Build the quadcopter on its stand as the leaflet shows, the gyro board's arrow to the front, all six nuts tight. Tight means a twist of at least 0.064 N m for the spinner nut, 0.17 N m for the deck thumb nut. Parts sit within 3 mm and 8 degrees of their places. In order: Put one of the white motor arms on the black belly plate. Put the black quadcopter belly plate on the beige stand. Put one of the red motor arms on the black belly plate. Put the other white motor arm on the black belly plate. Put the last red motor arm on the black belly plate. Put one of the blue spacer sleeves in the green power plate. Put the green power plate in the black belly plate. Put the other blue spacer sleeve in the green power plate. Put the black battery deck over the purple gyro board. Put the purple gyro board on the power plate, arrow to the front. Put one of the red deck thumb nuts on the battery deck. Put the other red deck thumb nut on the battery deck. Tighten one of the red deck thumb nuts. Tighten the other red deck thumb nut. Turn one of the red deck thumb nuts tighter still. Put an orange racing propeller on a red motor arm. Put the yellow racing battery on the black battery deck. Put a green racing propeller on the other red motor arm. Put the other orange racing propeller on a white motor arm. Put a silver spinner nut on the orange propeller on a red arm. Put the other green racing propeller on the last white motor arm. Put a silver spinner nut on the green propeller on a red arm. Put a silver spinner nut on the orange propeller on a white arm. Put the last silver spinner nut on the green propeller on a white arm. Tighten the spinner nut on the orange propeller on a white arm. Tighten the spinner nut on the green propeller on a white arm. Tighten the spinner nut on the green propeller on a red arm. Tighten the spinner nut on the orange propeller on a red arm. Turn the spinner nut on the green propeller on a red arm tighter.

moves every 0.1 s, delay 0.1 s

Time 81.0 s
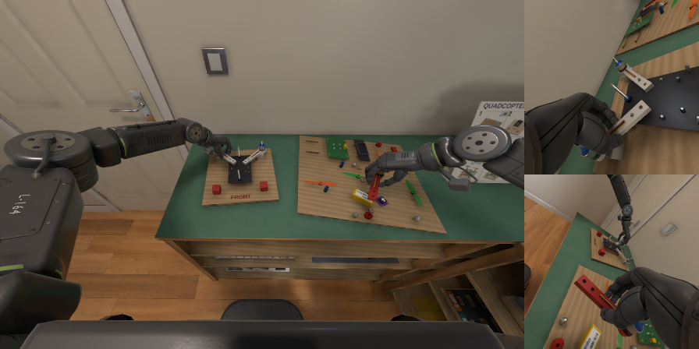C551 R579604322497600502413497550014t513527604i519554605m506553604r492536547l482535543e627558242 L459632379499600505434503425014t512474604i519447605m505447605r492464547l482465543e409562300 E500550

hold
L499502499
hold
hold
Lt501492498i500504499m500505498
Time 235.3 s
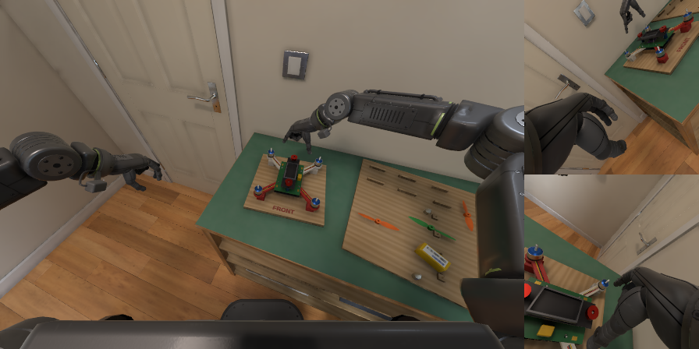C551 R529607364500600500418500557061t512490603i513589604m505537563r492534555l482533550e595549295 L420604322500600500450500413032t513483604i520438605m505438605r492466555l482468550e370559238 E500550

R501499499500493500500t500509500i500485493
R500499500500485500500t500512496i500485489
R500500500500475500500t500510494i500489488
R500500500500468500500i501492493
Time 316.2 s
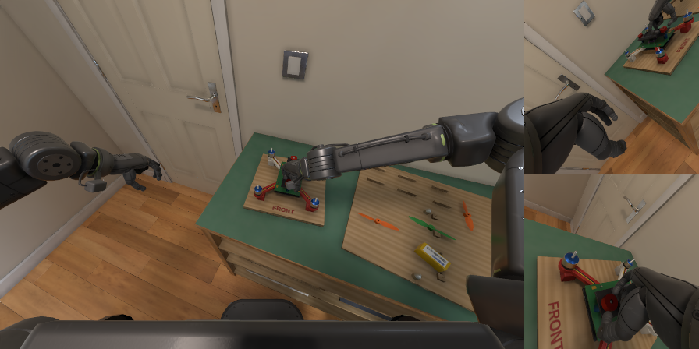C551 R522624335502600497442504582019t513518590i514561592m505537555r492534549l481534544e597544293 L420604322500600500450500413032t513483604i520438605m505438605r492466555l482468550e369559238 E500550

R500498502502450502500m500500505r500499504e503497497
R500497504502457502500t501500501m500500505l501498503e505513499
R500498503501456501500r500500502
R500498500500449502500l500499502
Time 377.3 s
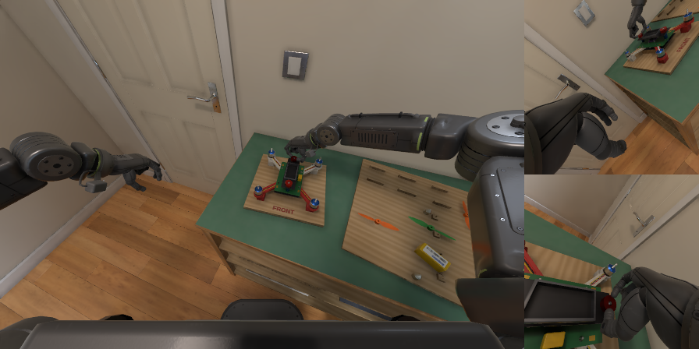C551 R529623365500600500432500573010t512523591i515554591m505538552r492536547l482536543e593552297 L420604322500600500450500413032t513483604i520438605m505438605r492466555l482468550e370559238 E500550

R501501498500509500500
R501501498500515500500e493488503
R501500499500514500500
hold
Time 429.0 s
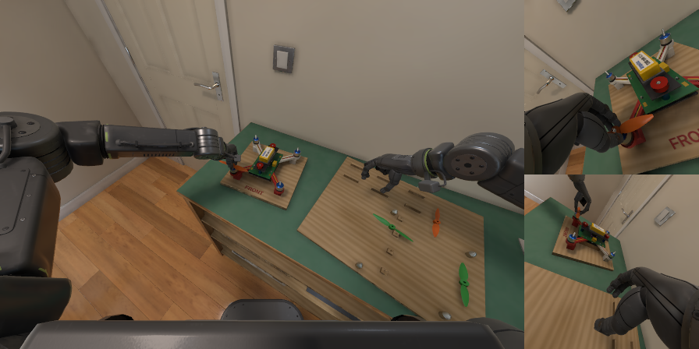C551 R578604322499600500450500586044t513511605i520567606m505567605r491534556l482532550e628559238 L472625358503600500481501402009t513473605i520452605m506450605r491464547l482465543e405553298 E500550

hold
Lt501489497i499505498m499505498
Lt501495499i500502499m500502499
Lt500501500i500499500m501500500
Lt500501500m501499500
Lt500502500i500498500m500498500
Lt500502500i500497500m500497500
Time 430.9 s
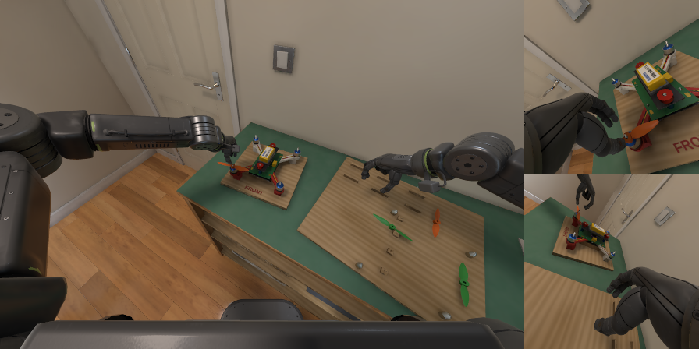C551 R578604322499600500450500586044t513511605i520567606m505567605r491534556l482532550e628559238 L472612358503600501481501402026t513480605i520442605m506441606r492466555l481466549e404546296 E500550

L499489499
hold
hold
hold
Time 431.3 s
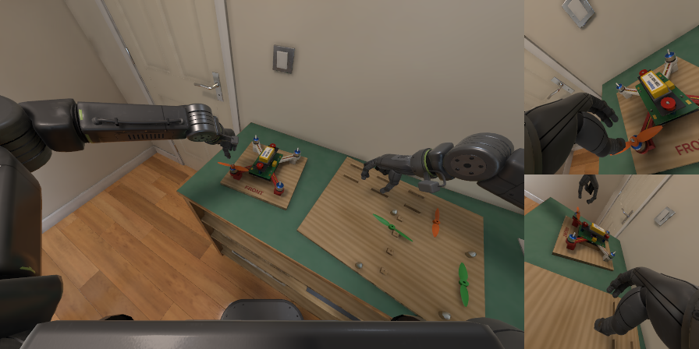C551 R578604322499600500450500586044t513511605i520567606m505567605r491534556l482532550e628559238 L472608358503600500481501402026t513480605i520442605m506441606r492466555l481466549e404544295 E500550

B499499498
B497492488
B493480472
B488469456
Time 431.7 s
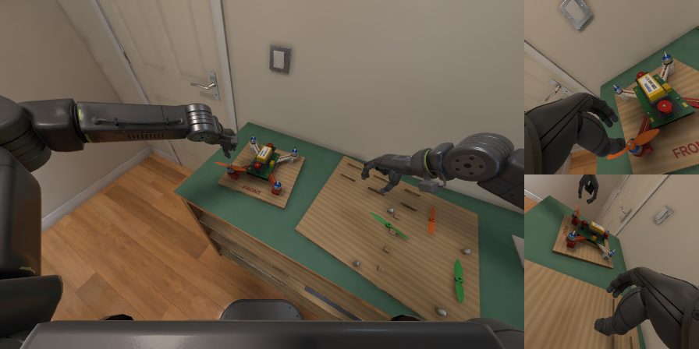C551 R579604322500600500450500586044t513511605i520567606m505567605r491534556l482532550e631559237 L473609358504600500481501402026t513480605i520442605m506441606r492466555l481466549e407544295 E500550

B483461443
B481456436
B480455434
B481458438
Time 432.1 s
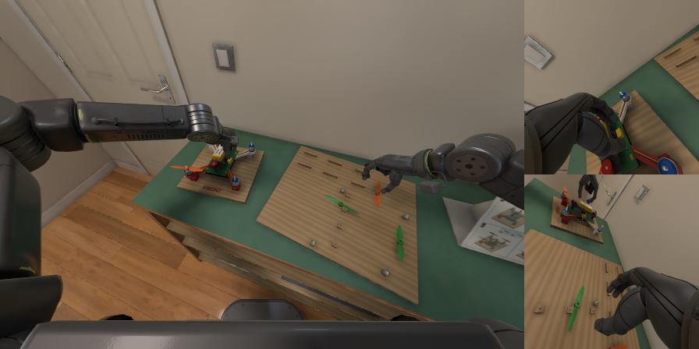C551 R578605322499600500450499586044t513511605i520567606m505567605r491534556l482532550e627559237 L471608358503600500481501402026t513480605i520442605m506441606r492466555l481466549e402544295 E500550

R496499500500500499500 B484464447
B489473461
B494484477
hold
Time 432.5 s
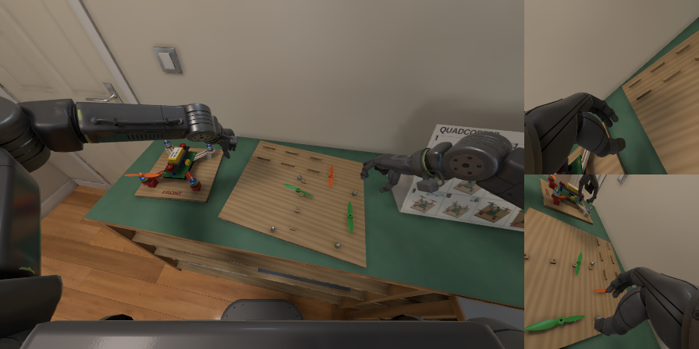C550 R577605323499600500450499586044t513511605i520567606m505567605r491534556l482532550e626559240 L470608359503600501481501402026t513480605i520442605m506441606r492466555l481466549e401544296 E500550

hold
hold
hold
R503499497
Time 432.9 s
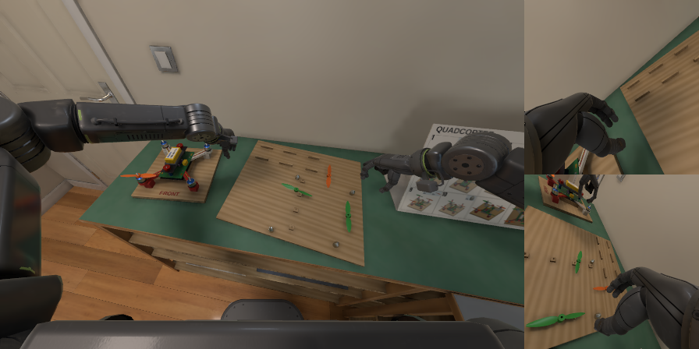C551 R578604322500600500450500586044t513511605i520567606m505567605r491534556l482532550e629559238 L472609358504600500481501402026t513480605i520442605m506441606r492466555l481466549e405544295 E500550

hold
L500499499
hold
hold
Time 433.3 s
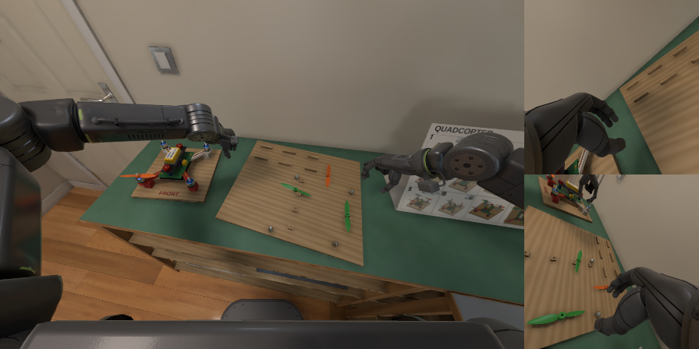C551 R578604322500600500450500586044t513511605i520567606m505567605r491534556l482532550e628559238 L472608358503600500481501402026t513480605i520442605m506441606r492466555l481466549e404544295 E500550

hold
hold
L509499496500502500500i500499501m500499500
L519499494500505500500
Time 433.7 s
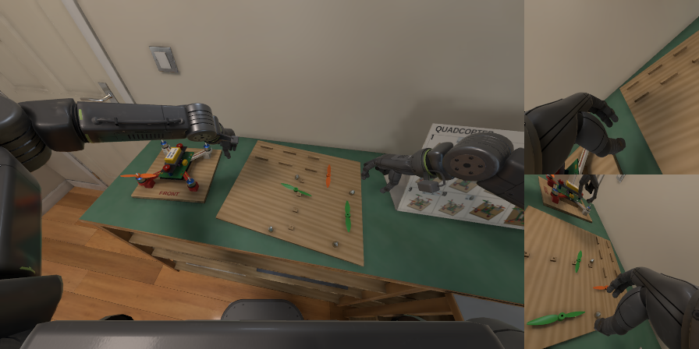C551 R578604322500600500450500586044t513511605i520567606m505567605r491534556l482532550e628559238 L473608358503600500480501402026t513480605i520441605m506441606r492466555l481466549e404544296 E500550

L535500490499509500500
L547500488499512500500
L556500485498514499500e534497517
L560499484499515499500
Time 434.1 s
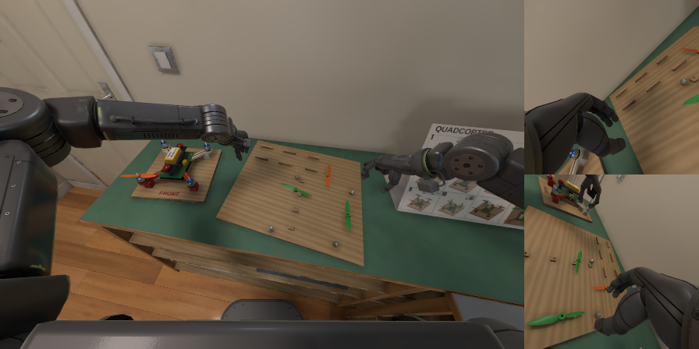C551 R578604322500600500450500586044t513511605i520567606m505567605r491534556l482532550e628559238 L487609355503600499468500405027t513480605i520441606m506440606r492466555l481466549e412544300 E500550

L561498483499516499500
L562499483499516499500
L562499483498516499500
L561502483498516499500e546505512
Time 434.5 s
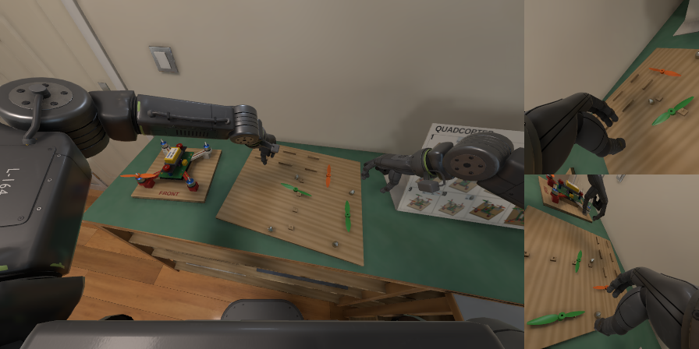C551 R578604322500600500450500586044t513511605i520567606m505567605r491534556l482532550e628559238 L509608349503600496451498413027t513480605i520441606m506440606r492466555l481466549e427545306 E500550

L558510484499515499500e546509510
L553521486499514499500e544516508
L539536489500510499500e534526506
L524545493500507499500e525529504
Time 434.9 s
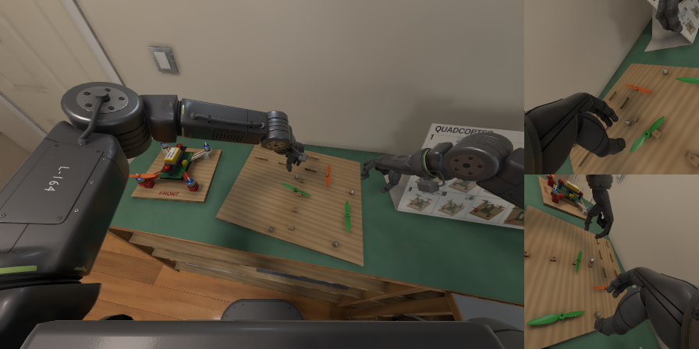C551 R578604322500600500450500587044t513511605i520567606m505567605r491534556l482532550e627559238 L528615345502600494437496423027t513480605i520441606m506440606r492466555l481466549e441549309 E500550

L511543496l501501500
L503533497
L499519498
Ll500500501
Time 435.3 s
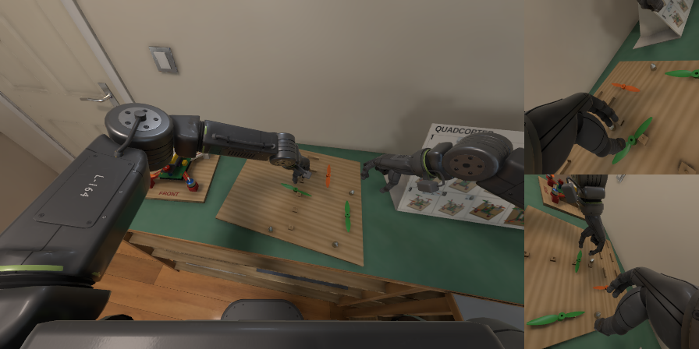C551 R578605322500600500450500586044t513511605i520567606m505567605r491534556l482532550e628559238 L531627343502600493434497425027t513480605i520441606m506440606r492466555l482467549e446557309 E500550

hold
L499500499
hold
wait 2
L499508499
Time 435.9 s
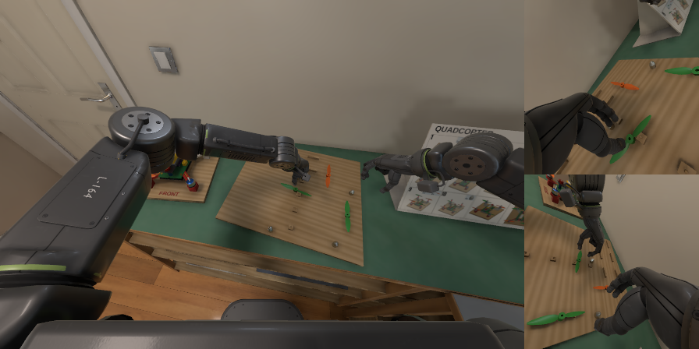C551 R578605322500600500450500586044t513511605i520567606m505567605r491534556l482532550e628559238 L531628344503600494434497425027t513480605i520441606m506440606r492466555l482467550e445557309 E500550

L499516500500500499500
L499522500
L498522501
L498521500
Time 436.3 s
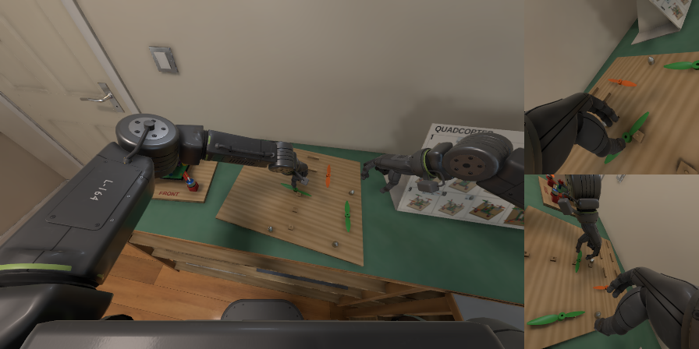C551 R578605322500600500450500586044t513511605i520567606m505567605r491534556l482532550e628559238 L531636344503600493434497425027t513480605i520441606m506440606r492466555l482467550e446562309 E500550

L499519499
L499517499
L499514498
L499509498
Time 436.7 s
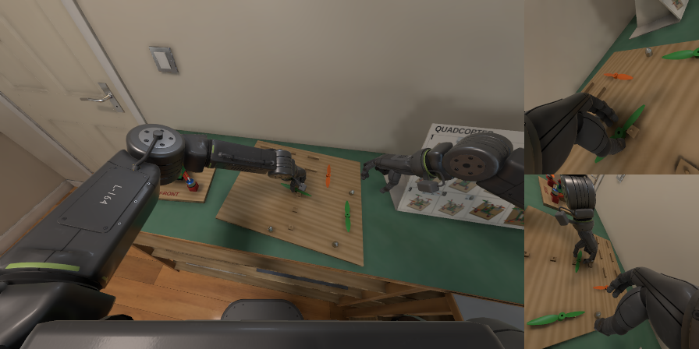C551 R578605322500600500450500586044t513511605i520567606m505567605r491534556l482532550e628559238 L531641344503600493434497425027t513480605i520441606m506440606r492466555l482467550e447567309 E500550

L499504499
L499501499500501500500
Lt500497500i500505500m500503500
Lt500494500i500507500m500505500
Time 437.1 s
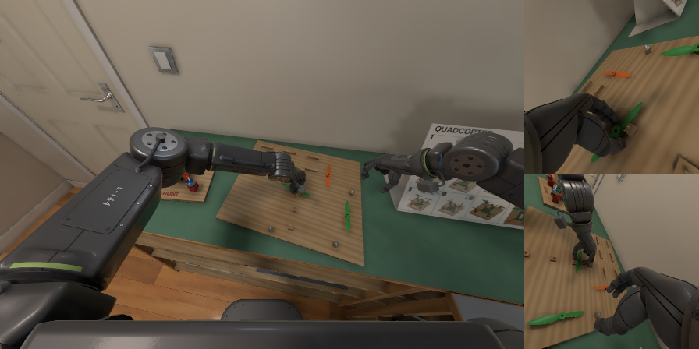C551 R578605322500600500450500586044t513511605i520567606m505567605r491534556l482532550e628559238 L531642344503600494434497425024t513479605i520443606m506442605r492466555l482467550e447567309 E500550

Li500507499m500505500
Lt500495500i500508499m500505500
Lt500495500m500505500
Lt500495500m500505500
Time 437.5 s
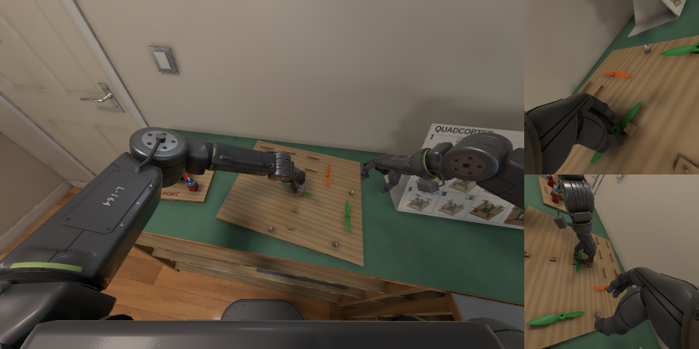C551 R578605322500600500450500586044t513511605i520567606m505567605r491534556l482532550e628559238 L531642344503600494434497425012t512474605i521450606m506448605r492466555l482467550e447567309 E500550

Lt500500499i499499500m500505500
Lt501495498i499503499m500500499
Lt501490497i499506498m499502499r500500498l500500498
Lt501488497i499507498l501500498
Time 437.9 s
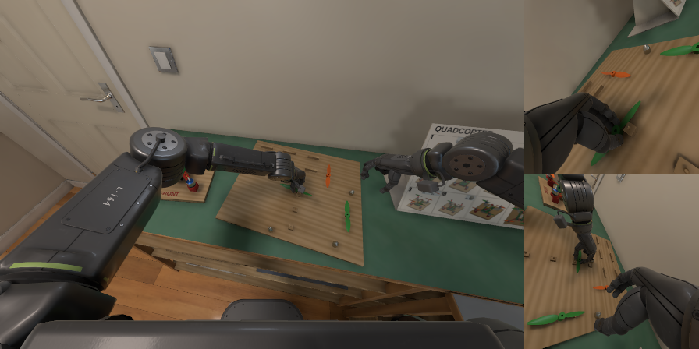C551 R578605322500600500450500586044t513511605i520567606m505567605r491534556l482532550e628559238 L531642344503600493434497425010t513473604i520450605m505449605r492466555l482467550e447567309 E500550

Lt501491498i499506498m500502499r500500498
Lr500500498l501500498
R499499500t500502500i500497500m500497500 L499498499r500500498
R497500506500497500500t500505500i500495500m500495500 L499492499r500500498l500500498e502492501
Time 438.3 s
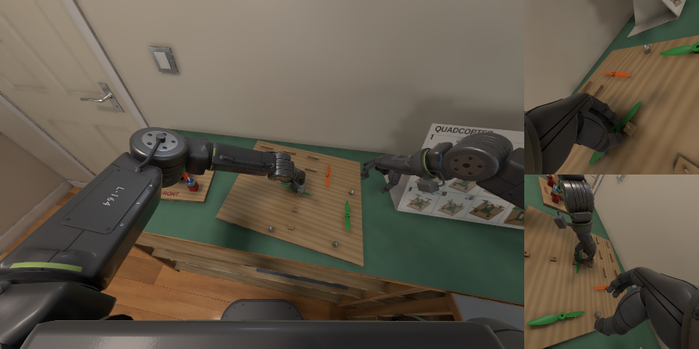C551 R578605323500600500450500586042t513512605i520566606m505566605r491534556l482532550e628559238 L531642344503600493434497425010t512472604i520450605m505449605r492466552l483467547e447567309 E500550

R494501515500493500500i500495500m500495500 L499484499
R490502527500488500500t500505500i500494500m500495500 L499476499r500500498l500500498
R488503537500484500500t500505500m500496500 L499469499
R486503545501481500500t500506498i500497499m500497499 L499457500
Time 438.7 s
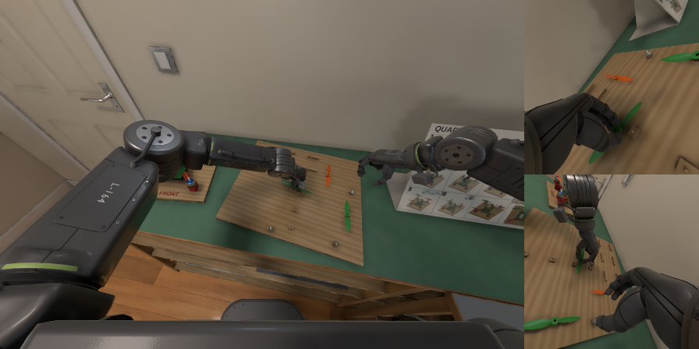C551 R575606333500600499437501578029t513518605i520559606m505560605r491534556l482532550e626554248 L531634344503600494434497425010t512472604i520450605m506449605r492466550l482467545e446562309 E500550

R485504548501480500500t500503500i500499500m500499500 L497446499r500499498l500499498e492467500
R484504550501479500500t500501500 L490439497500499500500e484462498
R484506550501479500500 L479440494t501490497i498506498m500503499e476462496
R483516547501479500500 L462453492500497500500t501489497i498507498m499504499r500499499l500499499e462469493
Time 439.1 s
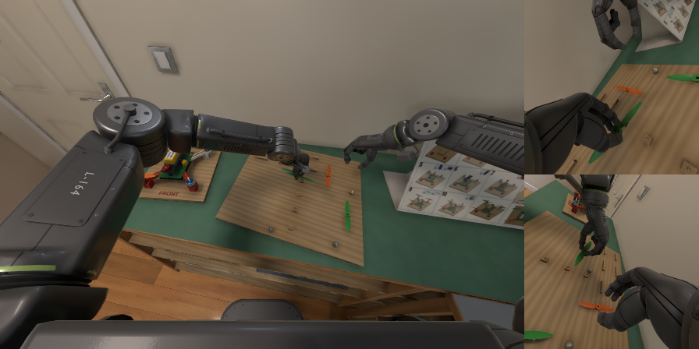C551 R571607348500600499422501562027t513520605i520559606m505560605r491534556l482532550e618549268 L528616343503600494434498425009t512472604i520450605m506449605r492465548l482466543e441550309 E500550

R484527543502481500500 L448468489500497500500t502489496m499504498e449477489
R487540531502486500500 L438482487499496500500e442485485
R492546519502492500500 L433491487499496500500i499508497m500504498r499499499e440491481
R496542508 L432496486499495500500e440496477
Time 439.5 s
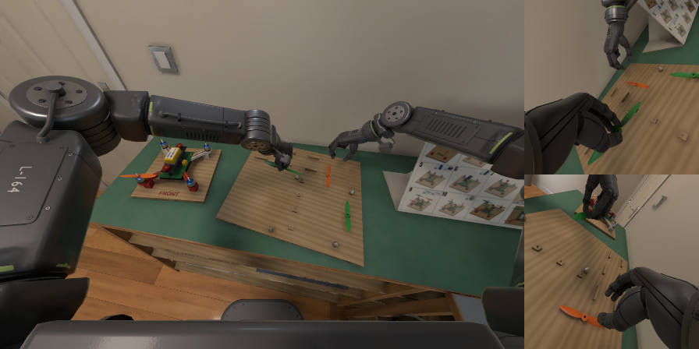C551 R567619360500600499411500546027t513520605i520559606m505560605r491534556l482532550e609556283 L509607340504600495438498422009t512471604i520450606m505449605r492464547l482465543e422543303 E500550

R499532502501499500500 L432498485499495500500e442499473
R500518499 L432498485499495501500e442500468
L432498486499496501500e445501464
L431498486499496501500e447502459
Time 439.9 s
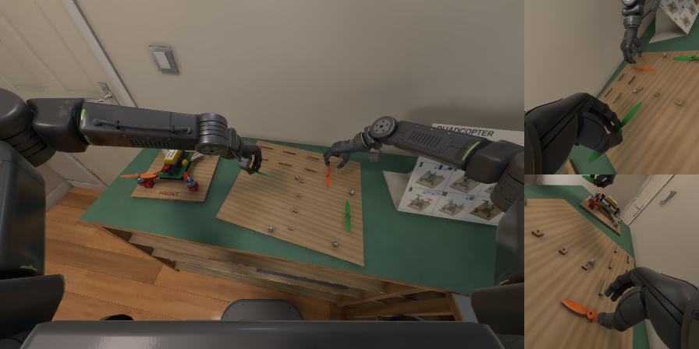C551 R567628361500600500411500546027t513520605i520559606m505560605r491534556l482532550e607560285 L483606335505600495443498418009t512472604i520451605m505450604r491464547l482465543e401543293 E500550

L432498486499496501500
L432498486499495500500
L432499486499495500500
L432499486499495501500
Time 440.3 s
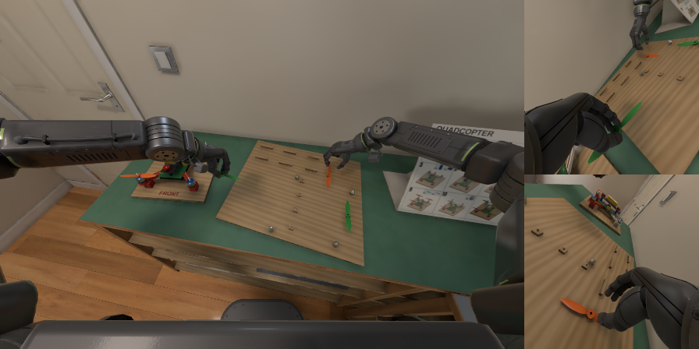C551 R567628361500600500411500546027t513520605i520559606m505560605r491534556l482532550e607560285 L463606331505600495447498415009t512472604i520451605m505450604r491464547l482465543e384545276 E500550

L432499486499495501500
L432498486500495501500
R500500499 L432498487500496501500
L434498487500496501500
